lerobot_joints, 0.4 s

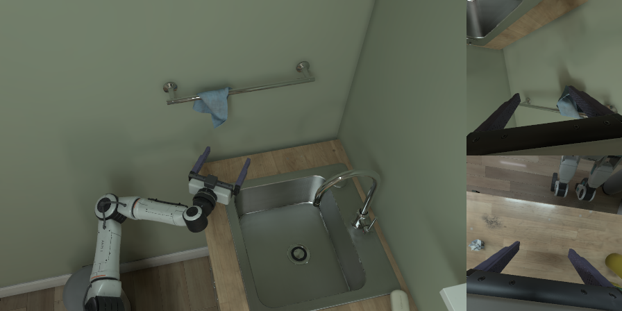R joints 128 34 -114 74 -60 98 -144, 516 -241 1041, 0 0 -100, 0 100 0, 128. L joints 141 81 -119 114 -159 92 -106, 486 622 1195, 54 84 -10, -84 54 0, 128. Torso joints 265. Camera 332 -223 2356, 12 59 -80, 98 -21 -1
{"right_j1.pos": 128.3, "right_j2.pos": 34.0, "right_j3.pos": -114.0, "right_j4.pos": 74.2, "right_j5.pos": -60.0, "right_j6.pos": 97.9, "right_j7.pos": -144.4, "right_grip.pos": 100, "left_j1.pos": 140.8, "left_j2.pos": 81.5, "left_j3.pos": -119.1, "left_j4.pos": 114.1, "left_j5.pos": -159.1, "left_j6.pos": 92.1, "left_j7.pos": -106.2, "left_grip.pos": 100, "t1.pos": 265.1}

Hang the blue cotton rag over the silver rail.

{"right_j1.pos": 128.3, "right_j2.pos": 34.0, "right_j3.pos": -114.0, "right_j4.pos": 74.1, "right_j5.pos": -60.0, "right_j6.pos": 97.9, "right_j7.pos": -144.4, "right_grip.pos": 100, "left_j1.pos": 140.6, "left_j2.pos": 81.4, "left_j3.pos": -119.1, "left_j4.pos": 114.2, "left_j5.pos": -159.0, "left_j6.pos": 92.1, "left_j7.pos": -106.0, "left_grip.pos": 100, "t1.pos": 265.1}
